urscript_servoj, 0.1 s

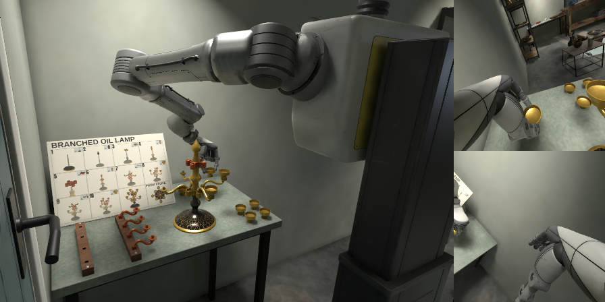R joints 77 71 -49 110 -103 81 -141, 585 -206 487, 0 -6 -100, 96 28 -2, 104, tips 9 -10 133, 25 112 135, 7 113 135, -11 113 131. L joints 71 51 -91 95 119 -35 -36, 590 125 143, -24 -8 -97, -26 96 -1, 25, tips 14 -20 134, 16 -74 135, 7 -49 67, -12 -46 60. Torso joints 807. Base. Camera -396 589 543, 84 -46 -28, -46 -88 5
servoj([1.3379, 1.2455, -0.8604, 1.9271, -1.7953, 1.4065, -2.4528]) # right
rq_move(0) # right
set_thumb([0.009, -0.010, 0.133]) # right
set_index([0.025, 0.112, 0.135]) # right
set_middle([0.007, 0.113, 0.135]) # right
set_ring([-0.011, 0.113, 0.131]) # right
servoj([1.2363, 0.8949, -1.5884, 1.6507, 2.0735, -0.6193, -0.6201]) # left
rq_move(194) # left
set_thumb([0.014, -0.020, 0.134]) # left
set_index([0.016, -0.074, 0.135]) # left
set_middle([0.007, -0.049, 0.067]) # left
set_ring([-0.012, -0.046, 0.060]) # left
set_torso([0.807])
set_base([0.000, 0.000, 0.0000])

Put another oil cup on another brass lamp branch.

servoj([1.2081, 0.9880, -1.4760, 1.5878, 2.1976, -0.8148, -0.8009]) # left
rq_move(231) # left
set_thumb([0.015, -0.033, 0.132]) # left
set_index([0.018, -0.061, 0.132]) # left
set_middle([0.007, -0.048, 0.068]) # left
set_base([0.000, 0.000, 0.0002])
